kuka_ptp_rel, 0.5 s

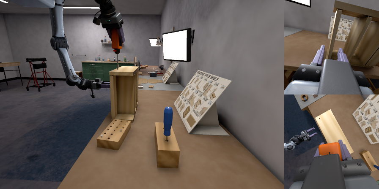R joints 61 39 -72 116 -63 -22 87, 451 -25 1296, 24 50 -83, 90 -44 0, 46. L joints -11 13 -44 51 52 40 41, 368 204 998, 99 -14 -1, -14 -99 0, 45. Torso joints 780. Base. Camera 519 -817 1227, 8 96 -28, 100 -8 2

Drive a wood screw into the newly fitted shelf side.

R: PTP_REL {A1 -0.09, A2 -0.17, A3 -0.08, A4 -0.21, A5 0.14, A6 -0.11, A7 -0.16}
R: GRIP(36.0)
